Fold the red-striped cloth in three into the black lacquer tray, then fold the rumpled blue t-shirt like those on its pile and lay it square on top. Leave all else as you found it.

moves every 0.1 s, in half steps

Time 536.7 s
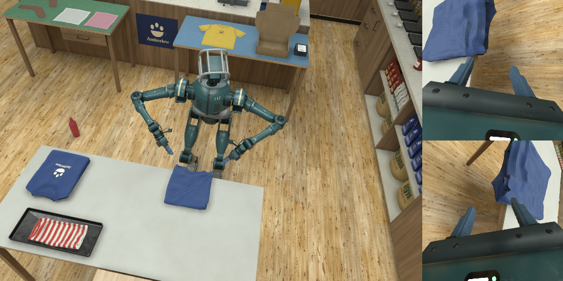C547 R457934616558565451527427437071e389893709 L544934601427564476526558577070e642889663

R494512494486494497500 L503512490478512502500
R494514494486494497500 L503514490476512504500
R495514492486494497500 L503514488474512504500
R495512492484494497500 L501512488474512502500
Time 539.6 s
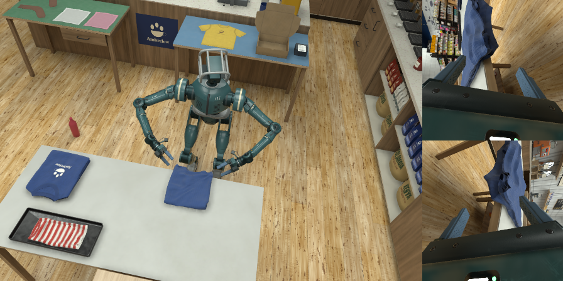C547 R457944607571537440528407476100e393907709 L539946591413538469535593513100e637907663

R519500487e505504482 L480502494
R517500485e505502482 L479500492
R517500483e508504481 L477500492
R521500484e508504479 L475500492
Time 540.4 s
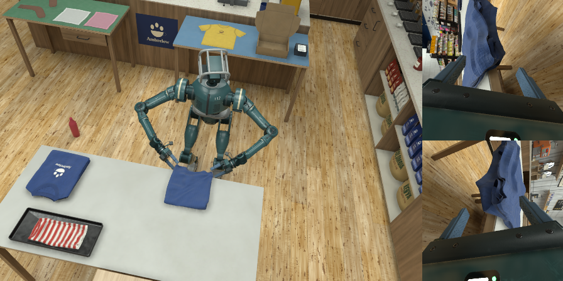C547 R467944599571537440528407476100e396909700 L528946588413538469535593513100e630909656

R521500482e510502477 L473500490
R521498482e512502477 L473500490
R521500484e510500479 L475500492
R519500485e510500479 L479498492
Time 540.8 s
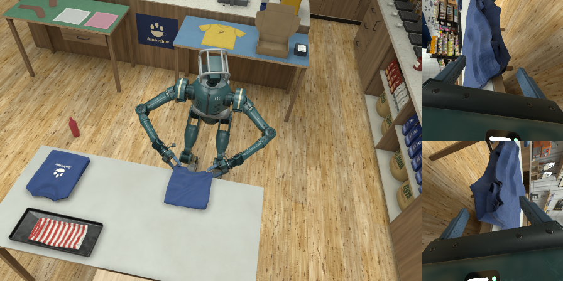C547 R471944596571537440528407476100e399909694 L523946586413538469535593513100e626909652

R515500487e507498483 L483500493
R513500489e507500487 L484500495
R509500493e507504490 L488500497
R506500494e502500494 L492500497
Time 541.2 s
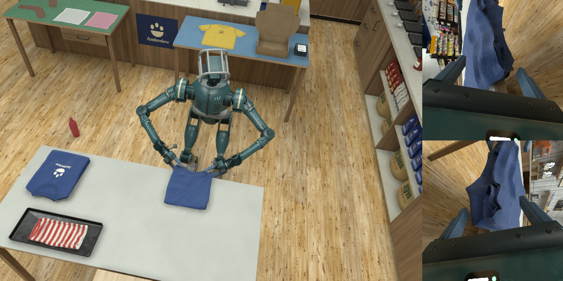C547 R474944593571537440528407476100e400910692 L519946585413538469535593513100e624909649

Re502500496
hold
hold
hold
R500500498500502500500 L500500498
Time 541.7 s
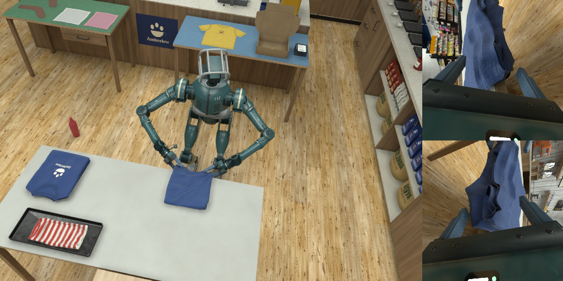C547 R474944593571537440528407476100e400910691 L519946585413538469535593513100e624909649

R498498496500504500497 L500500496500498500497
R497498492500504500500 L499500492500496500500
R497500490500504500496 L499500490500494500500
R497500488500506500500 L499500486500494500500
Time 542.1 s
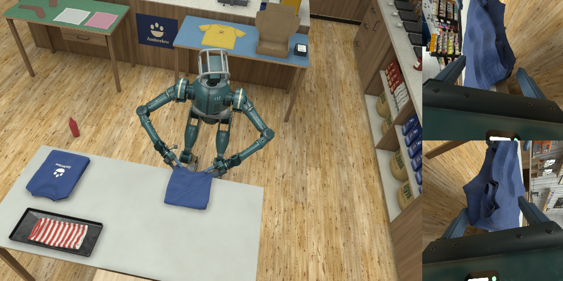C547 R474944592569537438527407475096e401909690 L519946583413538467535593514100e623909648

R497500486500506500500 L499498486500494500500
R497500488500506500500 L497498486500494500495
R497500490500506500497 L497500488500494500496
R499500492500504502500 L499502492500496500500
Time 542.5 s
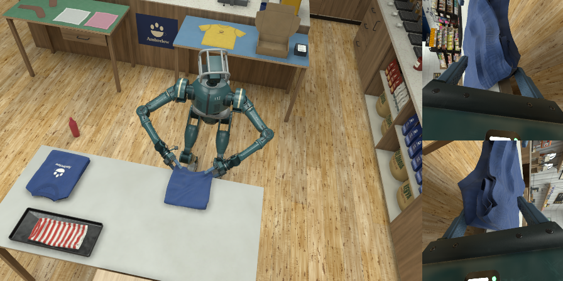C547 R473944589566537435526407474093e401907689 L518946580415538464535593515093e622907647

R498500494500504500500 L500500494
R498500496500502500500 L500500498500498500500
R500500500
hold
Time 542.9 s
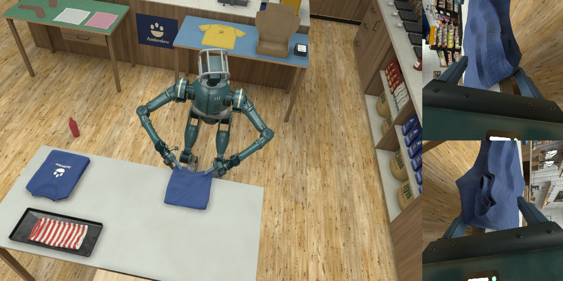C547 R473944588565537434526407473093e401906688 L518946580416538462534593516093e622907646

R500500500500500500496 L500500500500500500496
R500500500
hold
R500500500500500500496 L500500500500500500495
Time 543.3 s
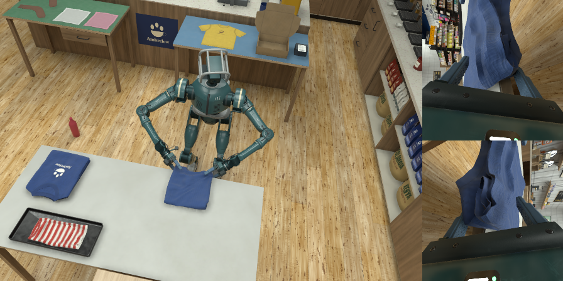C547 R473944588565537434526407473089e401906688 L518946580416538462534593516089e622907646

R500500502 L500500502
R500500502500500500495 L500500502500500500496
L500500502
R500498502500500500497 L502500502500500500496
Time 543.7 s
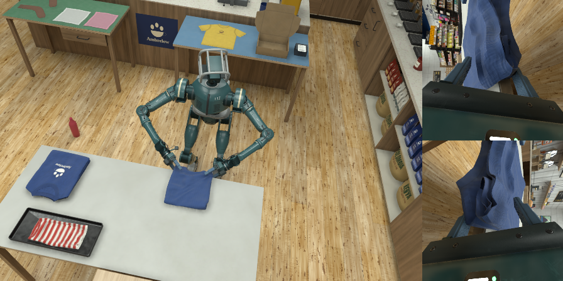C547 R473944588565537434526407474080e401906688 L518946580416538462534593516080e622907647

R502500504 L502500504
R502500506500500500496 L502500506500500500497
R500500506 L500500506
R500500506500500500496 L502500506500500500496
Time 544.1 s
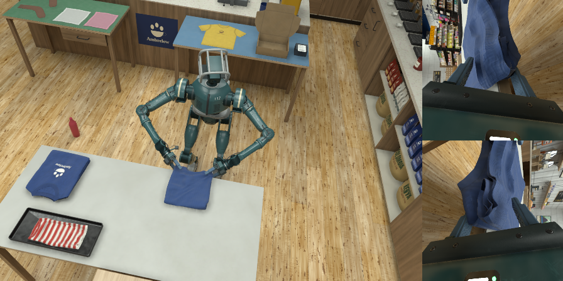C547 R473944589565537434526407473073e400906689 L518946581416538462534593516073e623906647

R502500506 L502500506
R504500506500500500496 L502500506500500500496
R502500506 L502500506
hold
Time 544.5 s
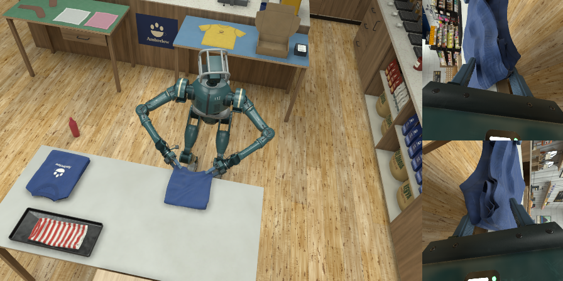C547 R474944591565537434526407473065e400905689 L519946582416538462534593516065e623906647

hold
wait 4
R502500500500500500495 L500500500500500500495
hold
R500500502
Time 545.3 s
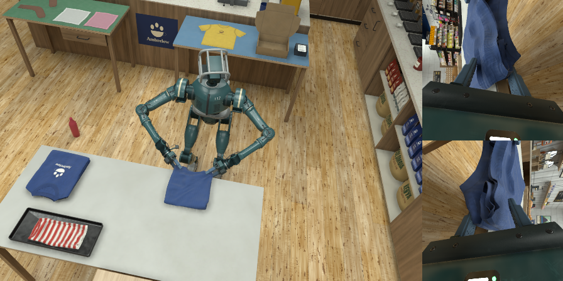C547 R474944591565537434526407473060e400905689 L519946582416538462534593516060e624906647

hold
R500500500500500500495 L500500502500500500495
R500500500
R500500502500500500495 L500498502500500500495
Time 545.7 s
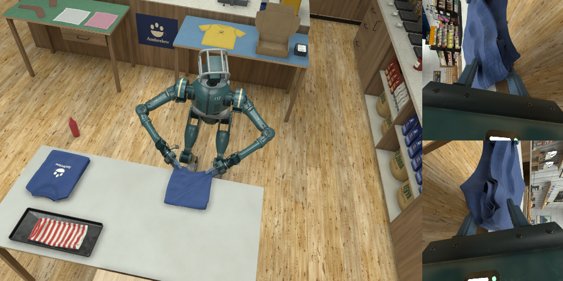C547 R474944591565537434526407473055e400905689 L519946583416538462534593516055e624905647

hold
R502500502500500500495 L500500502500500500495
R502500504 L502502504
R500498504500500500495 L502500504500500500495
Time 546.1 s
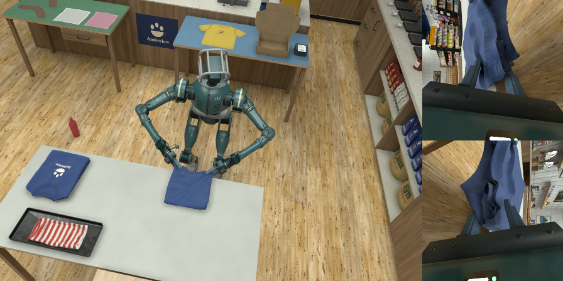C547 R474944592565537434526407473045e399904689 L519946583416538462534593516045e624905648

R500498502
R500500502500500500496 L500500502500500500495
R500500502 L500500504
R500498502
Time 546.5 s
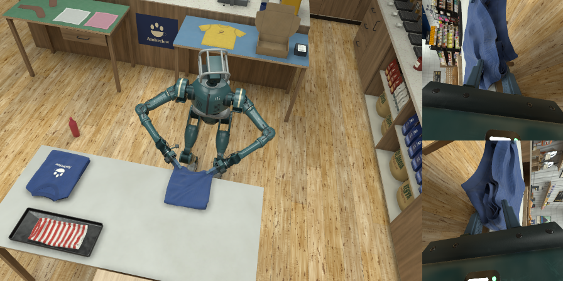C547 R474944592565537434526407473036e399904690 L519946584416538462534593516035e624905648

hold
hold
R500500500500500500495 L502500500500500500495
hold
